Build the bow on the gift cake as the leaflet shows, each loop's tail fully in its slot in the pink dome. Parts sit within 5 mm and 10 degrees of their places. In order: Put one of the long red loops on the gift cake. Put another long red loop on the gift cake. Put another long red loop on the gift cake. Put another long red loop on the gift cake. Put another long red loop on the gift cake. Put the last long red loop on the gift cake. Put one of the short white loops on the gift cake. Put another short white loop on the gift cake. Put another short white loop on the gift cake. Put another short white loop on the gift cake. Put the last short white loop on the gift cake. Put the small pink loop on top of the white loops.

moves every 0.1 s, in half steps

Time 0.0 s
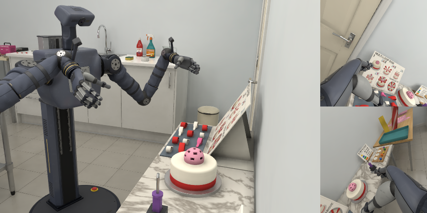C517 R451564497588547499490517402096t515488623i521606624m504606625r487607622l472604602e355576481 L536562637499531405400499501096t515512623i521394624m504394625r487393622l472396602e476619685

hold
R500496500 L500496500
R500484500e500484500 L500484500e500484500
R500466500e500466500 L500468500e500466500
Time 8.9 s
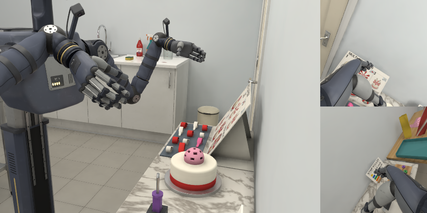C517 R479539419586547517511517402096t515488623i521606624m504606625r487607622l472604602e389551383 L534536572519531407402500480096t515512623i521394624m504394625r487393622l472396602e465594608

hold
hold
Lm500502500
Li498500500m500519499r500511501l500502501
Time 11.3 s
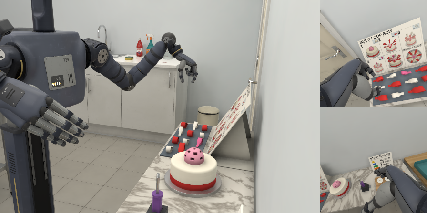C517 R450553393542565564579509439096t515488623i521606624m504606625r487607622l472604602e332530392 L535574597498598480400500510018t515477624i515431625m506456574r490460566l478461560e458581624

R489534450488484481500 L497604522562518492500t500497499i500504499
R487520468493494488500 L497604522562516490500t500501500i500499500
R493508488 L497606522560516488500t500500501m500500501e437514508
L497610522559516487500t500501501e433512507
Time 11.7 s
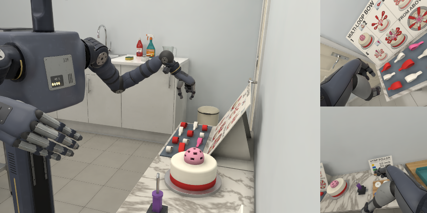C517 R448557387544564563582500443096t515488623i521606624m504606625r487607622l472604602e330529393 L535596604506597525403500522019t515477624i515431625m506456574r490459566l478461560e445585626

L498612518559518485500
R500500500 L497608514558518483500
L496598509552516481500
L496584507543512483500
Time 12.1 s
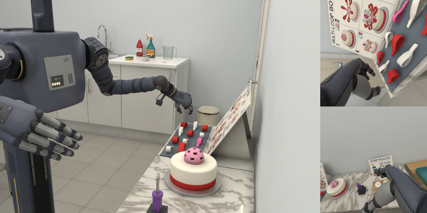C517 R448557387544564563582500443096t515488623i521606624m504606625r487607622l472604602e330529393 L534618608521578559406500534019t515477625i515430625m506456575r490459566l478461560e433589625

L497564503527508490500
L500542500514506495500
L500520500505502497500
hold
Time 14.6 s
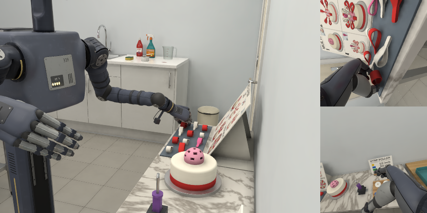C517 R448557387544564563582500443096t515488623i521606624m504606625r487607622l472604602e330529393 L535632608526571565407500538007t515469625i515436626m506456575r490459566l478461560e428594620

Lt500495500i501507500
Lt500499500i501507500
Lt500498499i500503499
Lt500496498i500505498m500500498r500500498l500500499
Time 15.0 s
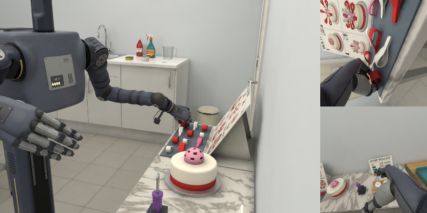C517 R448557387544564563582500443096t515488623i521606624m504606625r487607622l472604602e330529393 L535632608527571565407500538004t515468625i516441627m506456575r490459566l478461560e428594620

R500500500 L500500500m500500497r500500497l501500498
L500492500t500493499i501506499l501500497
L500482500m500500497r500500497
L500470500
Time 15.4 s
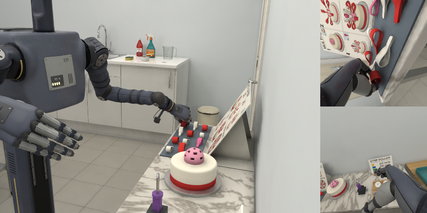C517 R448557387544564563582500443096t515488623i521606624m504606625r487607622l472604602e330529393 L535630608527571565407500538001t515466624i516443626m506456571r490460563l479461557e428594620

L500464500
L500466500e507486514
L498476500m500500499l500499499e505488512
L500486500
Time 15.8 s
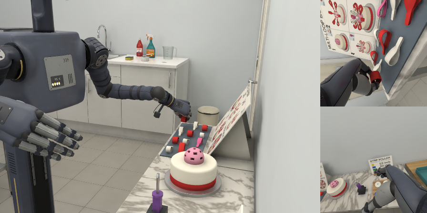C517 R448557387544564563582500443096t515488623i521606624m504606625r487607622l472604602e330529393 L535623608527571565407500538001t515465625i516443626m506456570r490460562l479461556e429591623

hold
hold
L502484490500502502500
L506470475499508506500
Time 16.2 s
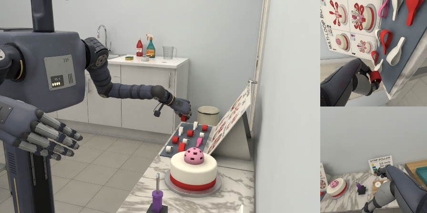C517 R448557387544564563582500443096t515488623i521606624m504606625r487607622l472604602e330529393 L535622607526571565408499538001t515465625i516443626m506456569r490459562l479460556e430590623

L510458451495520511500
L511454429494532517500
L509454412491542520500
L507460401491546520500
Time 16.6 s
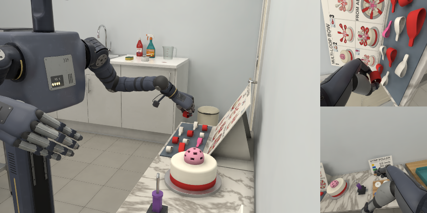C517 R448557387544564563582500443096t515488623i521606624m504606625r487607622l472604602e330529393 L537613593531577556418492557001t515465625i516443626m506456569r490459562l479460556e441583628

L502466398492550519500
L498470395490552516500
L492474393489552512500
L488476394489554510500
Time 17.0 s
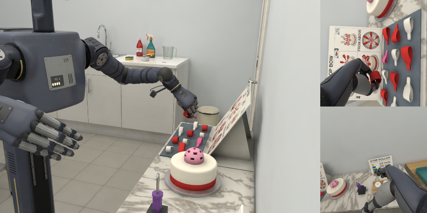C517 R448557387544564563582500443096t515488623i521606624m504606625r487607622l472604602e330529393 L537606570540584538446488583001t515465625i516443626m506456569r490459562l479460556e454573631

L484480393490556506500e555448503
L482484393489556504500e556448497
L480490395489556502500e554458490
L477492396488556497500e550478481
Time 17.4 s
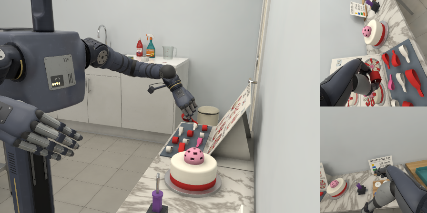C517 R448557387544564563582500443096t515488623i521606624m504606625r487607622l472604602e330529393 L533603546548587515484492598001t515465625i516443626m506456569r490459562l479460556e466562630

L473494395487556495500e542512471
L469498396487556495500e534544461
L465502395485556492500e528560451
L463504395486556490500e525566444
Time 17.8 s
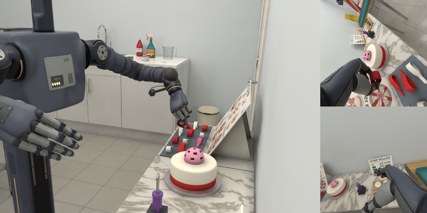C517 R448557387544564563582500443096t515488623i521606624m504606625r487607622l472604602e330529393 L527602524552585487525499597001t515465625i516443626m506456569r490459562l479460556e474569622

L463508397484556488500e524566440
L462512401485554486500
L466516410487548487500
L471516421488540489500
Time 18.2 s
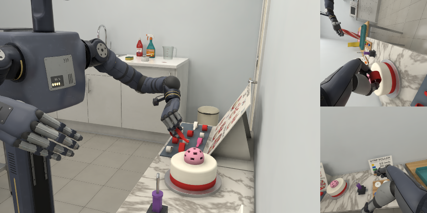C517 R448557387544564563582500443096t515488623i521606624m504606625r487607622l472604602e330529393 L519604502549577460560504580001t515465625i516443626m506456569r490459562l479460556e479582609

L484516439490528491500
L496516458493516494500
L501510480
hold
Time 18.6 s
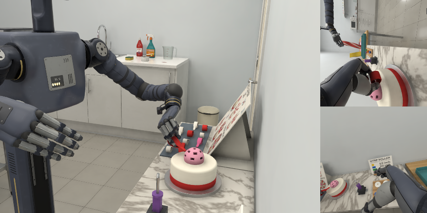C517 R448557387544564563582500443096t515488623i521606624m504606625r487607622l472604602e330529393 L517607491546573449571505571001t515465625i516443626m506456569r490459562l479460556e481587601

hold
L502498500
L505498497
L508500492
L511502490
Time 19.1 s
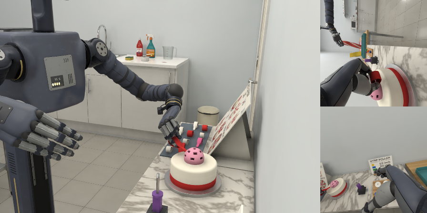C517 R448557387544564563582500443096t515488623i521606624m504606625r487607622l472604602e330530393 L517607491546573449571505571001t515465625i516443626m506456569r490459562l479460556e481588600

L511504488
L511504488498500500500
L511506488
L511504490
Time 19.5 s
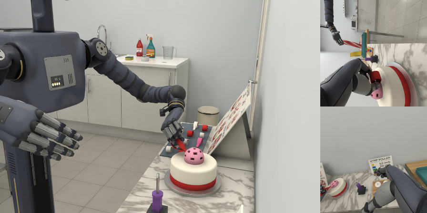C517 R448557387544564563582500443096t515488623i521606624m504606625r487607622l472604602e330530393 L520608488546572449571505571001t515465625i516443626m506456569r490459562l479460556e482589597

L506502493
hold
hold
Lt500497499i500503499
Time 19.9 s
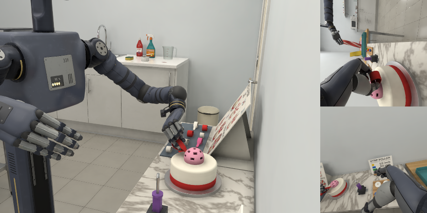C517 R448557387544564563582500443096t515488623i521606624m504606625r487607622l472604602e330529393 L520608487546572449571505571001t515465625i516443626m506456569r490459562l479460556e482589596

Lt500502499i500497499m500500502r500500502l500500502
Lt500509500i499490500m500501504l500501503
Lt500510500i499488500r500501503
Lt500511500i499488500m500500502r500500502l500501502
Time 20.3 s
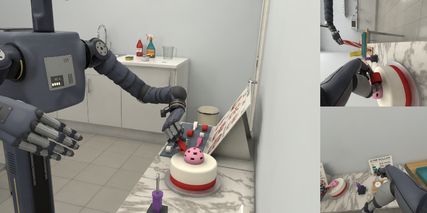C517 R448557387544564563582500443096t515488623i521606624m504606625r487607622l472604602e330530393 L521608487546572449571505571007t515469624i516438626m506457572r490460564l478461558e482589596

Lt500508500i500495500m500500501r500500502
Lt500502500
hold
L497490505t500498500
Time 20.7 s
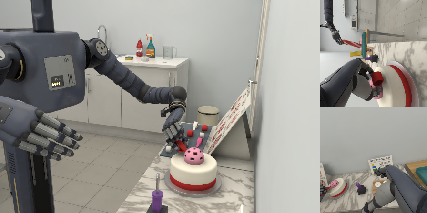C517 R448557387544564563582500443096t515488623i521606624m504606625r487607622l472604602e330530393 L521608487546572449571505571019t515477624i515430626m506457574r490460566l478461559e483589596

L489474514
L481454526502498500500
L475438537503494503500
L475428545507486506500
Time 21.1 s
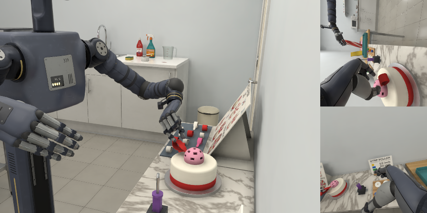C517 R448557387544564563582500443096t515488623i521606624m504606625r487607622l472604602e330530393 L517599492547573450569505572017t515476624i515430626m506457574r490460566l478461559e483585601

L476424550510474509500
L480422557514462511500
L486424569515456514500
L494430579515454514500
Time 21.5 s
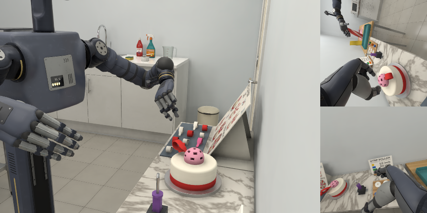C517 R448557387544564563582500443096t515488623i521606624m504606625r487607622l472604602e330530393 L513584506551581470549502587017t515476624i515430626m506457574r490460566l478461559e484573611

L504438587515452514500
L515454594514448511500e476428560
L524470598512446511500
L527486593510450509500e455426559
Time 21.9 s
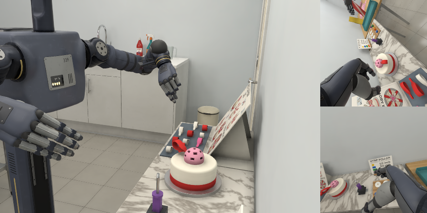C517 R448557387544564563582500443096t515488623i521606624m504606625r487607622l472604602e330529393 L516573526550587497513496599017t515476624i515430626m506457574r490460566l478461559e479556623

L526498580507456506500e461480534
L528508572507458504500e470530515
L535522576505452503500
L541534586506446501500
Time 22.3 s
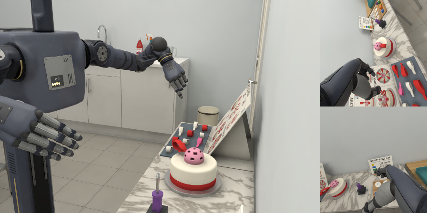C517 R448557387544564563582500443096t515488623i521606624m504606625r487607622l472604602e330529393 L522575544544588517480492598017t515476624i516430626m506457574r490460566l478461559e472558628

L543548588506442501500
L541558586506440499500
L541570578505438495500
L541578571504438491500
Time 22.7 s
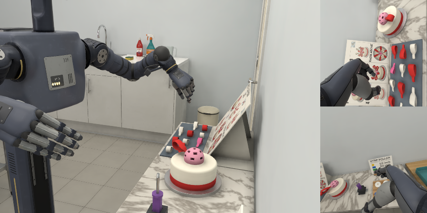C517 R448557387544564563582500443096t515488623i521606624m504606625r487607622l472604602e330529393 L531586562533587536441489580017t515476624i516430626m506457574r490460566l478461559e464570628

L538586565505438489500
L534592557505440487500
L528590548504446484500
L520586536504454484500
